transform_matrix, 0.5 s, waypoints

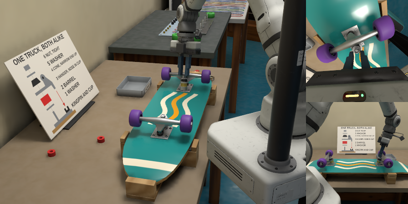R 559 60 965, -19 17 -97, -84 -53 7, 18. Base. Camera -651 718 1489, 83 -36 -43, -41 -91 -3
matrix: 0.506 -0.842 -0.188 0.559 -0.829 -0.535 0.165 0.060 -0.240 0.072 -0.968 0.965; gripper: 0.018
base: 0.000 0.000 0.000

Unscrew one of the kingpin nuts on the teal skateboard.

matrix: -0.179 -0.966 -0.189 0.563 -0.975 0.147 0.169 0.061 -0.135 0.215 -0.967 0.958
base: 0.001 0.000 0.000
